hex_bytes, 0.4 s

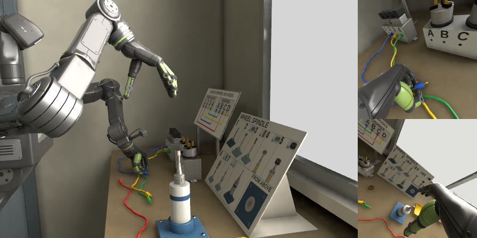R -79 50 786, 0 100 0, 98 0 20, 96, tips 15 -12 123, 21 106 124, 4 106 125, -13 107 122, -28 104 102. L -161 419 1212, 18 96 -23, -38 -15 -91, 3, tips 17 -32 107, 18 -58 109, 6 -43 74, -10 -40 66, -22 -39 59. Base. Camera 418, 0 15 99, 100 3 0

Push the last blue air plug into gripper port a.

80080080080080080000080080080080080080080080080080080080080080080083480977D8068007E3FFF80D75F7BB81B8917B08018057CB8017F67CB80B8007D9800800800
